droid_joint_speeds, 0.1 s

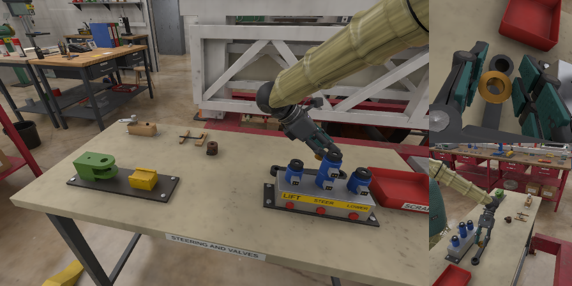R joints 144 -5 38 99 115 85 137, 724 -28 986, 26 -73 -63, -94 -34 0, 40. Torso joints 455. Camera 129 41 1324, 75 38 -54, 46 -89 0

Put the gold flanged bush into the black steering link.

[-0.16, -0.27, -0.26, -0.14, 0.14, 0.33, 0.30, 0.71, 0.000]
